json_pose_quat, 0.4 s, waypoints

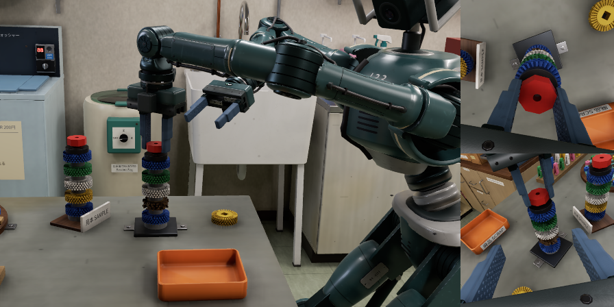R 467 -45 218, 63 65 -42, 72 -70 0, 77. L 575 53 187, 0 -3 -100, -84 55 -2, 36. Base. Camera 591 1238 520, -14 -95 -28, -99 13 4
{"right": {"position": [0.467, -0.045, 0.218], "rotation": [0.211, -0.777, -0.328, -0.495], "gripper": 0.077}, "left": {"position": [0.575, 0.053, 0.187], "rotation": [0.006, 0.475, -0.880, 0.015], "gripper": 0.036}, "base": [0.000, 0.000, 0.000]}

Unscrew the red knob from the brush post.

{"right": {"position": [0.468, -0.045, 0.218], "rotation": [0.210, -0.777, -0.331, -0.493]}, "left": {"position": [0.575, 0.054, 0.187], "rotation": [0.015, 0.834, -0.552, 0.006], "gripper": 0.000}}
